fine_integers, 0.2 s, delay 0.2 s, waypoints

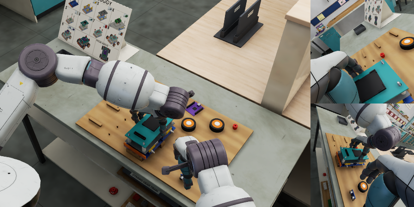R 633 -250 989, 0 0 -100, 71 70 0, 85, tips 21 6 153, 34 110 155, 9 111 155. L 786 4 870, 0 2 -100, -1 -100 -2, 94, tips 22 -1 153, 34 -116 155, 9 -116 155. Base. Camera 111 -545 1905, 54 42 -72, 61 -79 0
63312,-25024,98942,12143,28933,-17,8464,2144,561,15323,3384,11042,15452,891,11088,15450,78566,404,86994,-31210,91,0,9431,2210,-119,15327,3358,-11600,15508,858,-11581,15457,0,0,0

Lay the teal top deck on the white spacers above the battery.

63312,-25005,98945,12143,28931,-15,8438,2150,581,15325,3382,11110,15450,889,11071,15448,78567,408,86982,-31274,-56,-43,9255,2235,-66,15363,3357,-11617,15511,857,-11587,15459,3,-42,4
